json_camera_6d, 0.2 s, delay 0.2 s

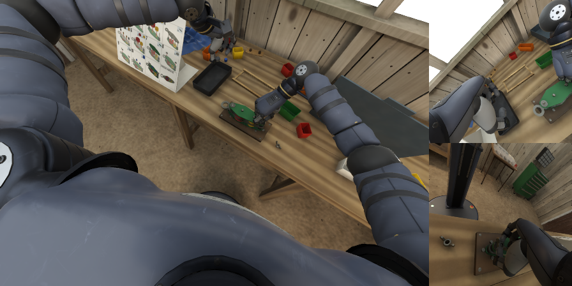R 196 -88 656, 0 41 91, -91 37 -17, 4, tips 18 33 106, 18 59 108, 6 45 64, -10 42 57, -22 41 52. L 26 -293 554, 0 41 91, -70 65 -29, 16, tips 17 -25 107, 17 -69 107, 6 -43 74, -10 -40 66, -21 -39 59. Base. Head 20 66. Camera 1479, 0 -41 -91
{"right": {"position": [0.196, -0.088, 0.656], "rotation": [0.406, 0.832, -0.378, -0.914, 0.370, -0.167], "gripper": 0.004, "thumb": [0.018, 0.033, 0.106], "index": [0.018, 0.059, 0.108], "middle": [0.006, 0.045, 0.064], "ring": [-0.010, 0.042, 0.057], "little": [-0.022, 0.041, 0.052]}, "left": {"position": [0.026, -0.293, 0.554], "rotation": [0.712, 0.641, -0.286, -0.702, 0.650, -0.291], "gripper": 0.016, "thumb": [0.017, -0.025, 0.107], "index": [0.017, -0.069, 0.107], "middle": [0.006, -0.043, 0.074], "ring": [-0.010, -0.040, 0.066], "little": [-0.021, -0.039, 0.059]}, "base": [0.000, 0.000, 0.000], "head": [0.340, 1.150]}

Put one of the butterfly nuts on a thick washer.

{"right": {"position": [0.196, -0.096, 0.639], "rotation": [0.337, 0.857, -0.389, -0.942, 0.306, -0.139], "gripper": 0.011, "thumb": [0.017, 0.027, 0.108], "index": [0.018, 0.064, 0.108], "middle": [0.006, 0.045, 0.064], "ring": [-0.011, 0.043, 0.057], "little": [-0.021, 0.041, 0.052]}, "left": {"position": [0.026, -0.293, 0.554], "rotation": [0.712, 0.641, -0.286, -0.702, 0.650, -0.291], "gripper": 0.016, "thumb": [0.017, -0.024, 0.107], "index": [0.017, -0.069, 0.107], "middle": [0.006, -0.043, 0.074], "ring": [-0.010, -0.041, 0.066], "little": [-0.021, -0.039, 0.059]}, "base": [0.000, 0.000, 0.000], "head": [0.340, 1.150]}
